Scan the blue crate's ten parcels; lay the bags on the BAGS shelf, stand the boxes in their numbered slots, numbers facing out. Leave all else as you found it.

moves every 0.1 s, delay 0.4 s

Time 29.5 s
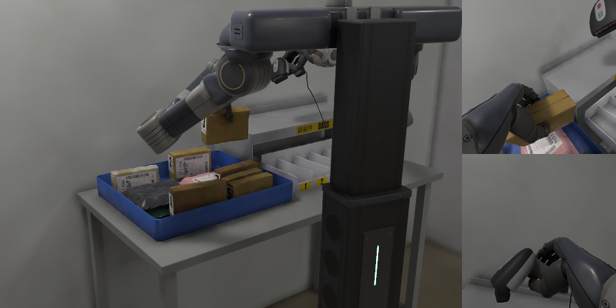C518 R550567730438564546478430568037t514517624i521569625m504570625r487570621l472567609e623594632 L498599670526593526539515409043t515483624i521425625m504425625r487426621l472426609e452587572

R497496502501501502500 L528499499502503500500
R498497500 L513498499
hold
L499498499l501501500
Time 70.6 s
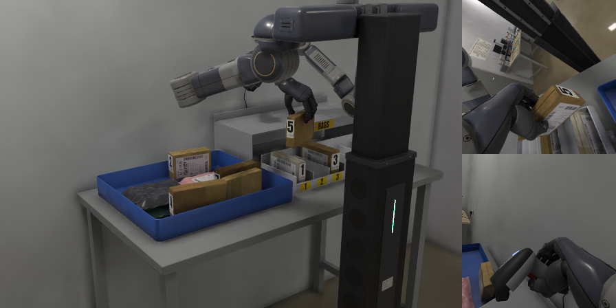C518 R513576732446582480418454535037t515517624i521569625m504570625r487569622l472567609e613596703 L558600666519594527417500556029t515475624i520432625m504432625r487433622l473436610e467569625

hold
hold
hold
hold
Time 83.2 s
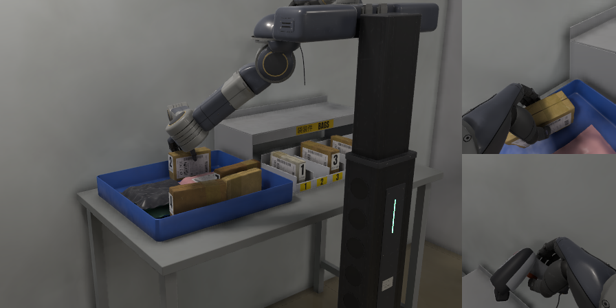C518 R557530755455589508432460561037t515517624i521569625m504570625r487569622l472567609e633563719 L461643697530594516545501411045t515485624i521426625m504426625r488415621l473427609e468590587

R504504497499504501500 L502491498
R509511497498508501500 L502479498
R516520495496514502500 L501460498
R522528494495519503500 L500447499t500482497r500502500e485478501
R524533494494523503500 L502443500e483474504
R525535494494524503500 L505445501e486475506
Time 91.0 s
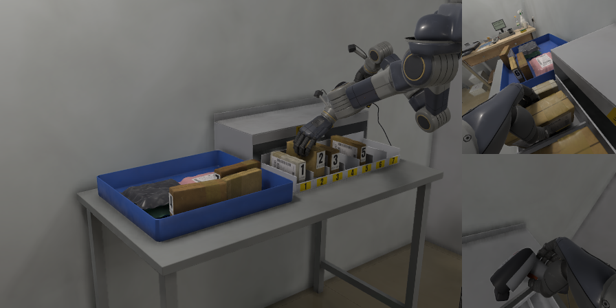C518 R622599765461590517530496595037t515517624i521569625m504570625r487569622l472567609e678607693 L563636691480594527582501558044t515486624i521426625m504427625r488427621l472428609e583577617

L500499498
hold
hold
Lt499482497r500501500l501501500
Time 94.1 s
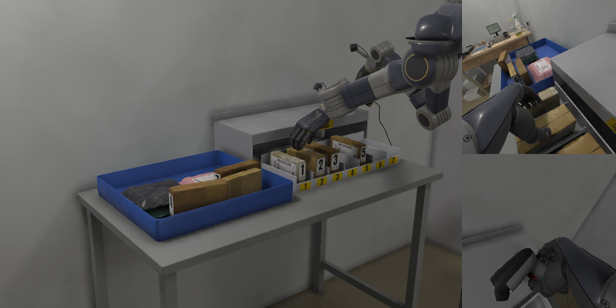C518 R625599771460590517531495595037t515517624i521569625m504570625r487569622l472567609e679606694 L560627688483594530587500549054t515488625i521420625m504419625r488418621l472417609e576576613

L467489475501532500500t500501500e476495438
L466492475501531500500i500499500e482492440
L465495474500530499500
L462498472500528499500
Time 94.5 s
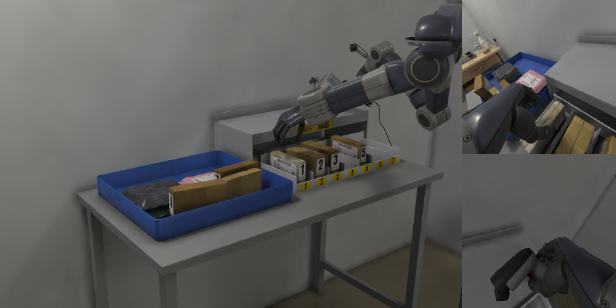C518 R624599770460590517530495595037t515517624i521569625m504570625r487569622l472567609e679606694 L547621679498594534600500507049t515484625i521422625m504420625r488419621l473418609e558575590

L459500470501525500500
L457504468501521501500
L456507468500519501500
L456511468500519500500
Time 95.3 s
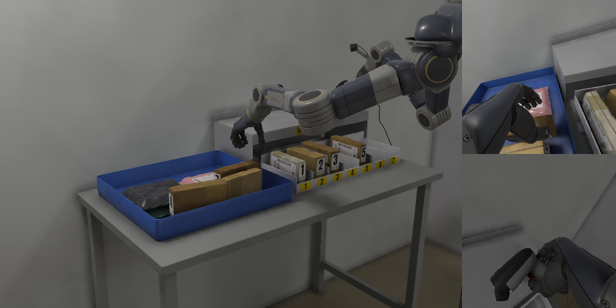C518 R624599770460590517531495595037t515517624i521569625m504570625r487569622l472567609e679606694 L513621654523594526575500434050t515486625i521421625m504420625r488419621l473418609e549570550

L497501496
hold
L501499499
L501499499e498496501
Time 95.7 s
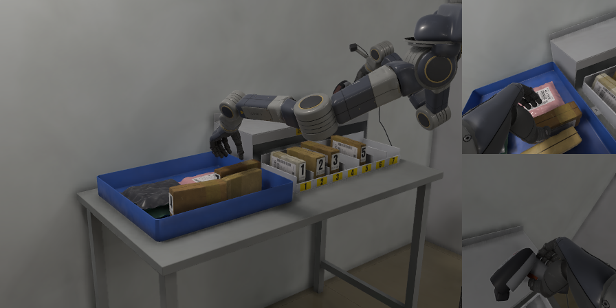C518 R624599770461590517531495595037t515517624i521569625m504570625r487569622l472567609e679606694 L499625644528594521561499421050t515486625i521421625m504420625r488419621l473418609e550573552

L505501502
L509505505
Rt502529493i498484496m501492498 L512511506
L511517505500499501500
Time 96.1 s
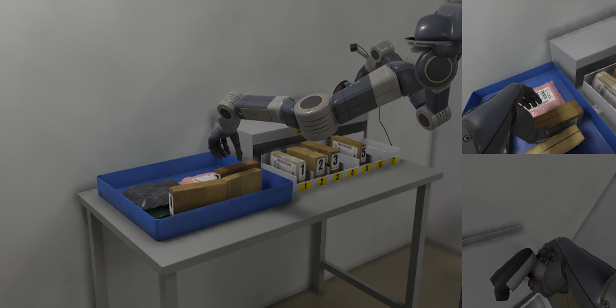C518 R625599770460590517531495595037t515517624i521569625m504570625r487569622l472567609e679606694 L499625644528594521560500420050t515486625i521421625m504420625r488419621l473418609e550573552

L507518503
L502515502
L499510502500500500500
L499508502
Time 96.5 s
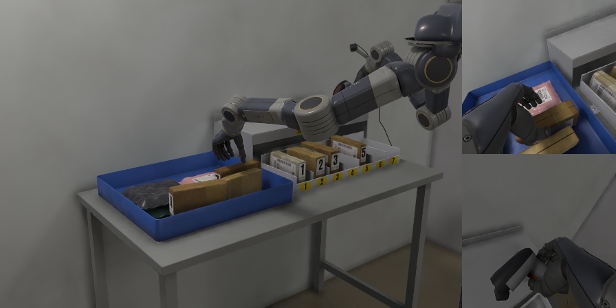C518 R624599771460590517531495595037t515517624i520570625m504570625r487569622l472567609e679606694 L503629646528594521560500420050t515486625i521421625m504420625r488419621l473418609e550574552

L499507501
L499508500
L499507499t500499500
L500505499i500502500m500503500r500502500l500501500
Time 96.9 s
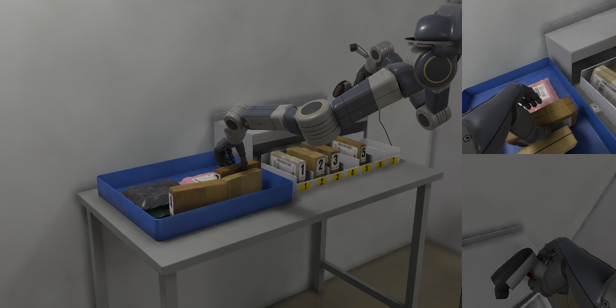C518 R624599771461590517531495595037t515518624i519570625m504570625r487569622l472567609e679606694 L503635648527594521561500421051t515486625i521421625m504420625r488419621l473418609e552577554

L502503499i500511500m500511500r500511500l500510500
Rt500529492r501496499 L503501498i500512500m500512500r500512500l500511500
Li500512500m500512500r500512500l500510500
Lt500499500i500508500m500508500r500508500l500508500
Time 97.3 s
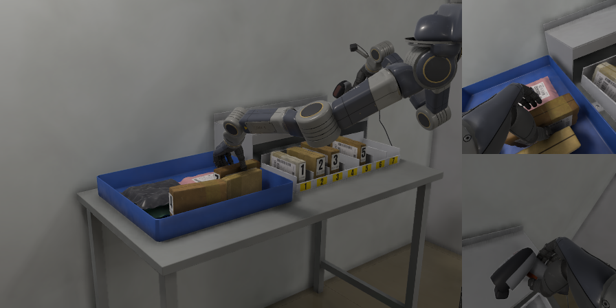C518 R624599771460590517531495595037t515518624i519570625m504570625r487569622l472567609e679606694 L502638648527594521561500421051t515486625i521421625m504420625r488419621l473418609e552579557

L501499498t500494499i500500499m500499499r500504500l500505500
Lt501485498i500501499m500498499
Lt501479496i500504498m500500498r500502500
Lt501482497i500506498m500503499r500503499
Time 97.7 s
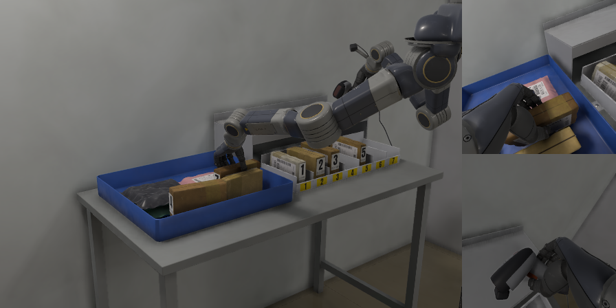C518 R624599771460590517531495595037t515518624i519570625m504570625r488570622l472567609e679606694 L503639648527594521561500421038t515486625i521433626m504433626r488433621l473430610e553579556

Lt500482497i500511498m500507499l500503500
Lt499483497r500504499l500502499
hold
Lm501505498l500501500
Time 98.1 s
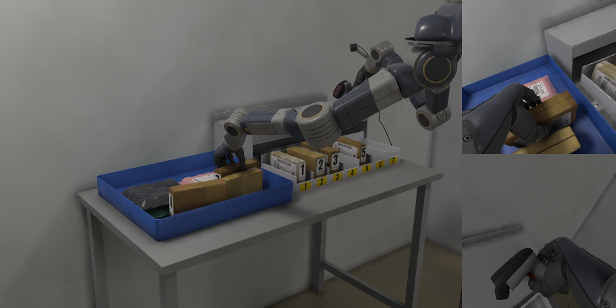C518 R624599771460590517531495595037t515518624i519570626m504570626r488570622l472567609e679606694 L503639648527594521561500421035t516482624i521432625m504432625r487433622l473433610e553579556

R498497497 L501491499
R495496495501499501500 L501480499e494488497
R490493492503498501500 L500464499e491481493
R485490488504497501500 L501450498e490477492
R479487485505496501500 L504446500500499500500e491475492
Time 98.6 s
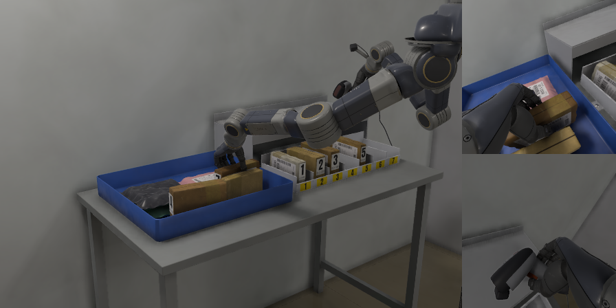C518 R624599771460590517531495595037t515518624i519570626m504570626r488570622l472567609e679606694 L503639648527594521561500421034t516483624i521433626m504434625r487434622l472435609e553579556

R476486484506496502500 L506448503500496500500e492474493
R474486483506496502500 L510458506500488499500e493475492
R474485483505496502500t499528492i501484495m501491497 L514467508500480500500t498481496r501504499l501501500e494476492
R474485483505495502500 L518474510500475500500e496485499
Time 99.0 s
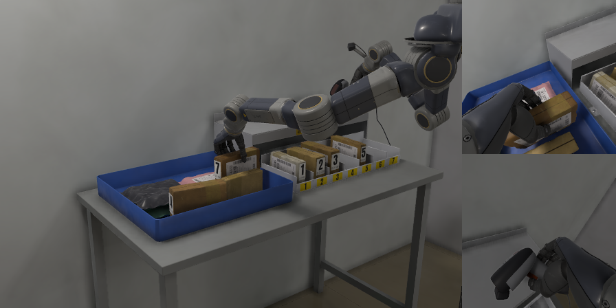C518 R620596768459589519528492596037t515518624i519570626m504570626r488570622l472567609e678606694 L503626648527594521561500421034t516483624i521433626m504434625r487434622l472435610e550573552

R475485483506495502500 L520477511500471499500e497490506
R475486483506495502500 L522479513500469499500
R475486483506496502500 L522480515500469500500
R475486483506496502500t502529493m500492497 L522481515501469500500
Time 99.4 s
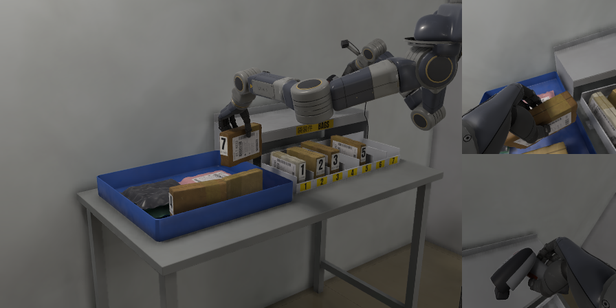C518 R610591762456587524523485596037t515518624i519570625m504570626r488570622l472567609e674606696 L506609650524594524570500429034t516483624i521433626m504434625r487434622l472435610e547561548

R474486483506495502500e488493510 L521482515501469500500
R474485483506495502500e488492511 L521483514500469500500e501486547
R475485484506496502500e486492510 L522484514500470500500e505485552
R478487485505496502500 L522485515500470500500e509482553
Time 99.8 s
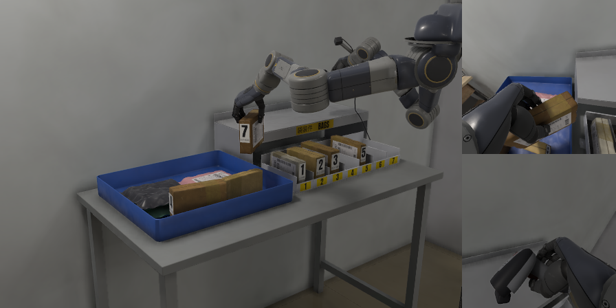C518 R596584754452583529516476596037t513517624i521569625m505570625r488570622l472567609e670605698 L515598657510594532596500471034t516483624i521434626m504434625r488434622l473435610e545556554

R481489486504496501500 L522486514500470499500e514486554
R486491489503497501500 L518488511500476499500e515492545
R491494492502499501500t503529493 L513491507500483500500e513496532
R496496495 L507495502500491500500e507497516
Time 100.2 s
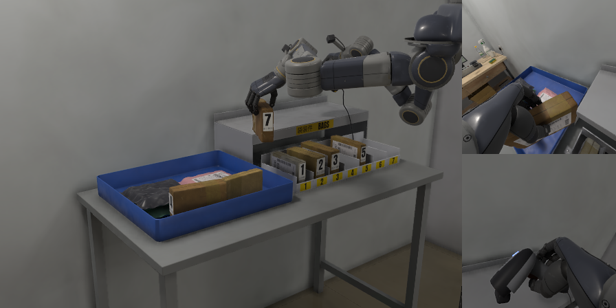C518 R584578748448579533510468594037t513517624i521569625m504570625r488570622l472567609e664602702 L524591664494594534599501516034t516483624i521434626m504434625r488434622l473435610e545551573

hold
L500499498
L500498499500500500500
hold
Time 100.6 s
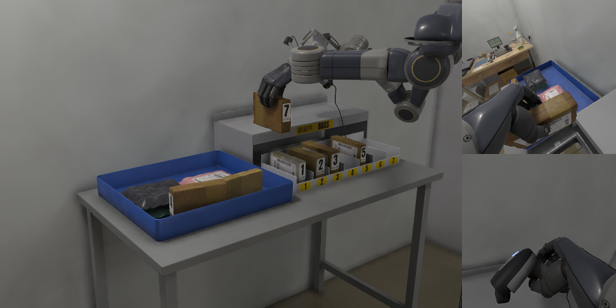C518 R577575744445576534507464593037t514517624i521569625m504570625r488570622l472567609e660600704 L531586670482594530586500550034t516483624i521434626m504434625r488434622l473435610e551546591

L501498498
hold
hold
hold
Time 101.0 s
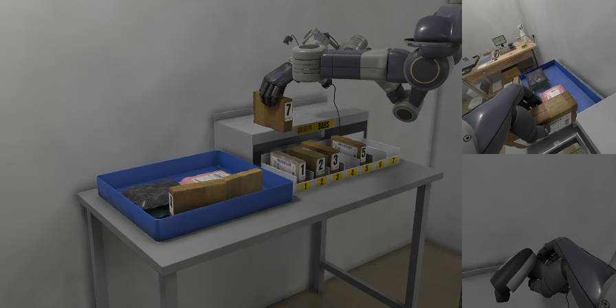C518 R577574743445576534507464593037t514517624i521569625m504570625r488570622l472567609e660600705 L531586670482594529585500553034t516483624i521434626m504434625r488434622l473435610e551546593

hold
Lt497481496
hold
Rt503530493r500496499 B497495498
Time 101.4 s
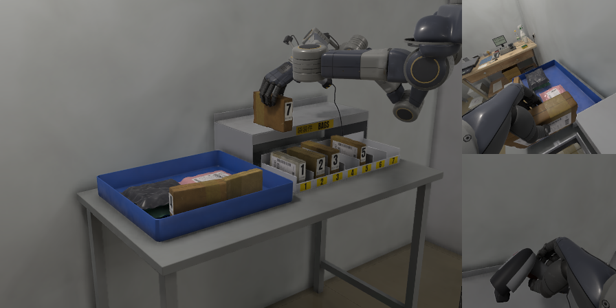C518 R577575743445576534507464593037t514517624i521569625m504570625r488570622l472567609e660600705 L531586670482594529585500553034t516483624i521434626m504434625r488434622l473435610e551546593

B492487494
B487478490
B482470487
B477463484
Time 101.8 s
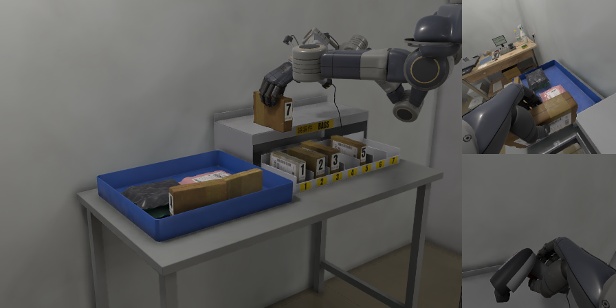C518 R577575743445576534507464593037t514517624i521569625m504570625r488570622l472567609e660601705 L531586670482594529585500553034t515483624i521434626m504434625r488434622l473435610e551546593

B472456481
B469451478
B467447476
B465445475
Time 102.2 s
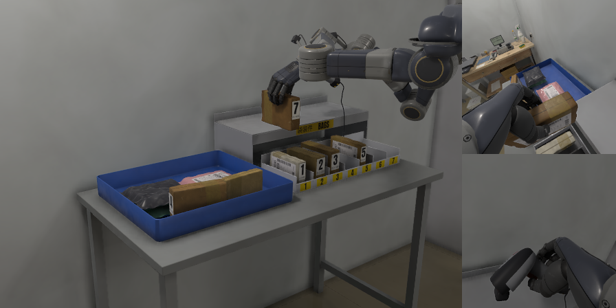C518 R589574750447576536510463593037t515517624i521569625m504570625r488570622l472567609e671601710 L541586678483594530586500550034t515483624i521434625m504434625r488434622l473435610e560546601

L501499499 B464444475
B465444475
Lt499481496i499509497m500504498 B466446475
B468449477
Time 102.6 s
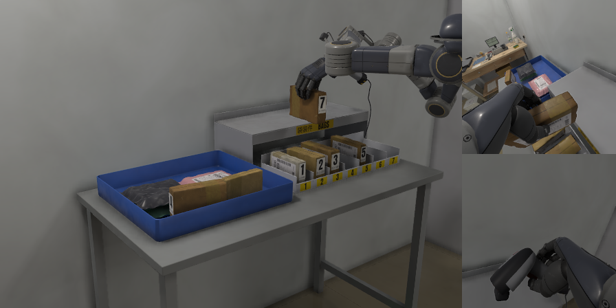C518 R616574766448576539515464592037t515517624i521569625m504570625r488570622l472567609e700601722 L564586696484594530589500545034t515483624i521434625m504434625r488434622l473435610e581546621

B471453479
B474458482
B478465484
B483473488
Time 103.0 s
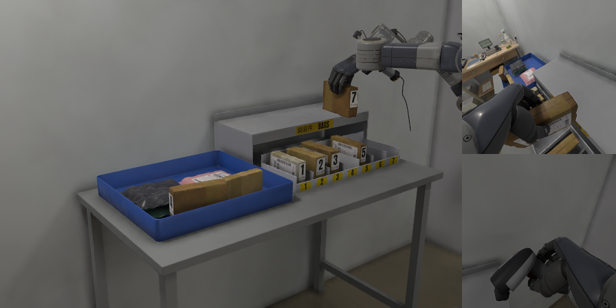C518 R659575786452576543523464590037t515517624i521569625m504570625r488570622l472567609e734601734 L602586722487594531593500537034t515483624i521434625m504434625r488434622l473435610e608546642

B489482492
B495491496
hold
hold
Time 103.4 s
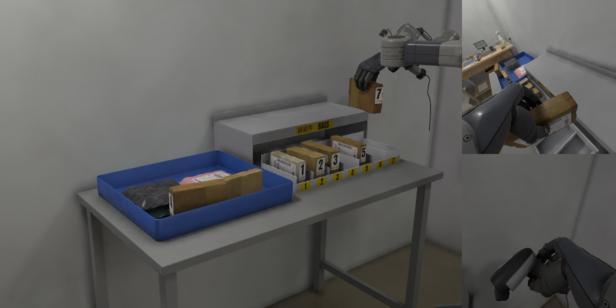C518 R689575797454576546528464589037t515517624i521570625m504570625r488570622l472567609e760600741 L628586736489594532595500532034t515483624i520434625m504434625r488434622l473435610e630546656

hold
hold
hold
hold
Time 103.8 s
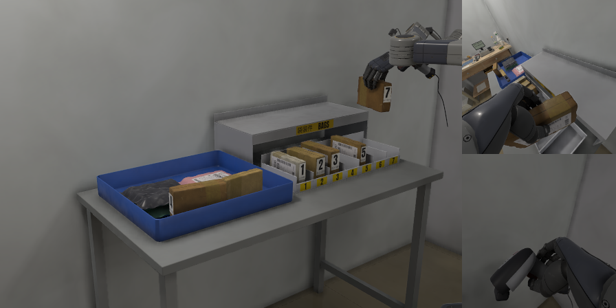C518 R697575800455576546530464588037t515517624i521570625m504570625r488570622l472567609e767600743 L634586740489594532595500531034t515483624i520434625m504434625r488434622l473435610e635546660

hold
hold
hold
hold
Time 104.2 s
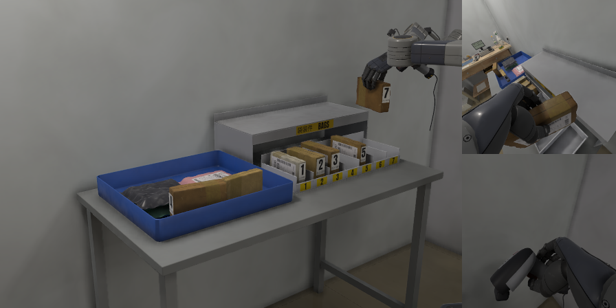C518 R696574800455576546530464588037t515517624i521570625m504570625r488570622l472567609e767601742 L634586740489594532595500531034t515483624i520434625m504434625r488434622l473435610e635546660

L504507500500499500500
L507518503500497500500
L509532506500493501500
L511543508500490501500e521521519
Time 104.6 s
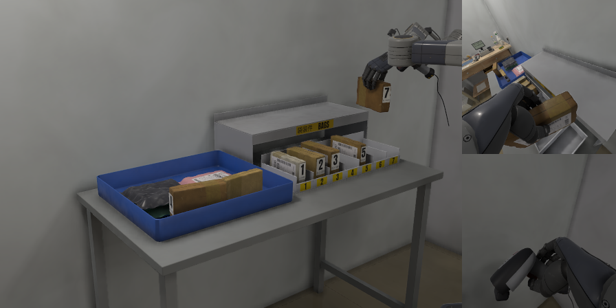C518 R696575800455576546530464588037t515517624i521570625m504570625r488570622l472567609e767600743 L634586740489594532595500531034t515483624i520434625m504434625r488434622l473435610e635546660

L512549509500488501500e527522522
L511549508500487502500e531524521
L509549505500489502500e530524517
L507547502500492501500e527522513
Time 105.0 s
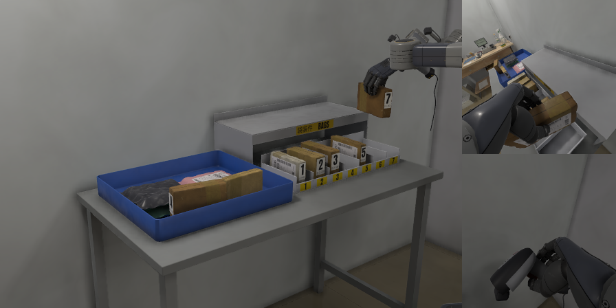C518 R697574800455576546530464588037t515517624i521570625m504570625r488570622l472567609e768601743 L636592741488594532594500534034t515483624i520434625m504434625r488434622l473435610e639551664

L504544500e522521509
L502541499500499500500e518519504
L500532498t499481497i500508498m500504499r500505498
L500522498
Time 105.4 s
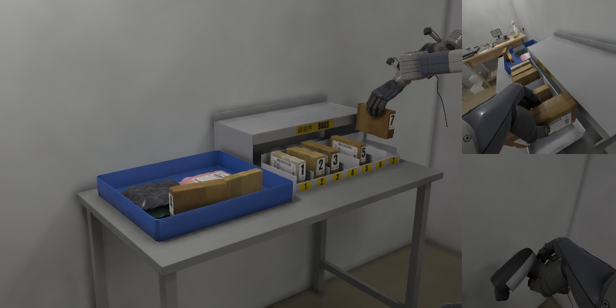C518 R697575800455576546530464588037t515517624i521570625m504570625r488570622l472567609e767601743 L641617746480594528585503552034t515483624i520434625m504434625r488434622l473435610e651561672

L500512498
L501506498
hold
hold
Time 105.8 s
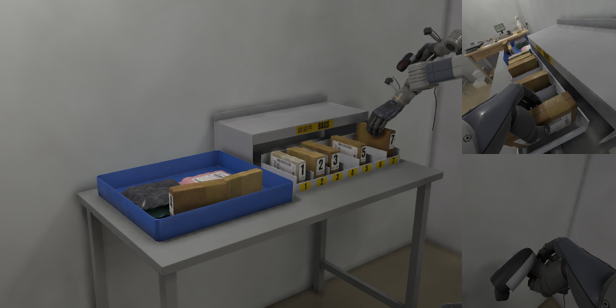C518 R696575800455576546530464588037t515517624i521570625m504570625r488570622l472567609e767601743 L641635746478594527583504555034t515483624i520434625m504434625r488435622l473435610e659569674

hold
hold
hold
hold
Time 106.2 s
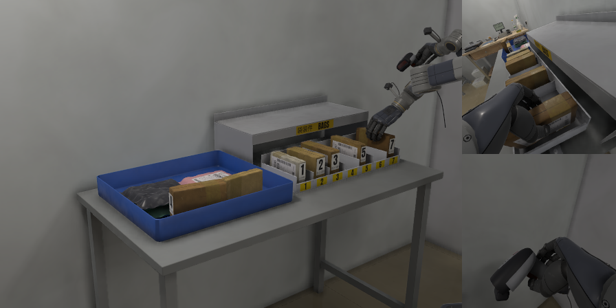C518 R697574800455576546530464588037t515517624i521570625m504570625r488570622l472567609e767600743 L641639746478594527583504555035t515483625i520434625m504434625r487435621l473435610e661571674

hold
hold
hold
L500500499t499491499i500504499m500502500r501502499l500501500
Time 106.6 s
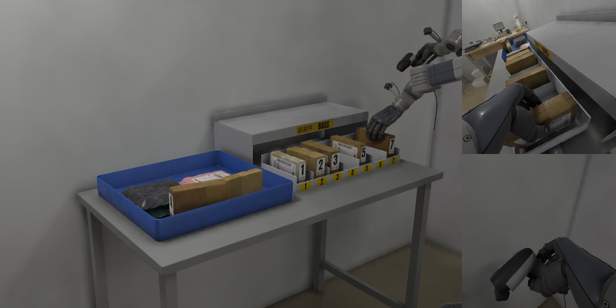C518 R697575800455576546530464588037t515517624i521570625m504570625r488570622l472567609e767601743 L641639746478594527583503555035t515483625i520434625m504434625r487435621l473435610e661571674

Lt500499500i500501500m500501500r500501500l500500501
L501500498t500501500i500498500m500498500r500498500l500498500
Lt500502500i500497500m500497500r500497500l500497500
Lt499503500i500496500m500496500r500496500l500495499
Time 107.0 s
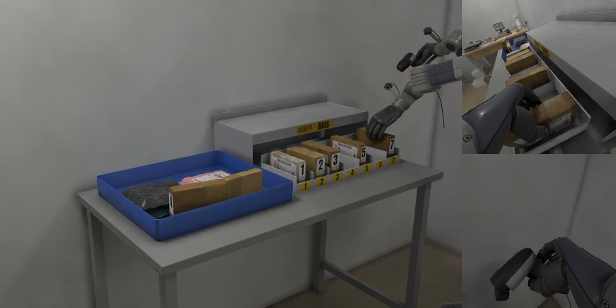C518 R697575800455576546530464588037t515517624i521570625m504570625r488570622l472567609e767601743 L641639746478594527584503555035t515483625i520434625m504434625r487435621l473435610e661571674

Lt499507500i500490500m500490500r500489500l501490500
Lt500505500i500487500m500489500r500488500l500485500
Lt500501500i500491500m500491500r500490500l500487500
Lt500498500r500495500
